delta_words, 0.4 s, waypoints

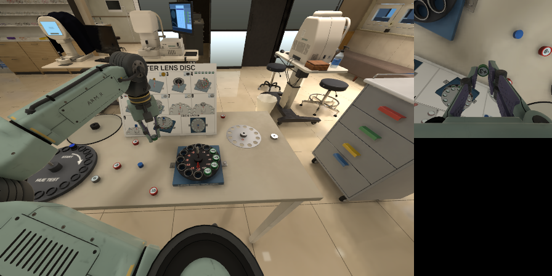R -211 364 403, -1 100 1, -87 0 -49, 22. Base. Camera 434, 0 69 72, 100 0 0

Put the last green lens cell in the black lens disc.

R right 149 up 18 near 28 tipnear 1 cw 9 tipright 1 close 9 B500500500
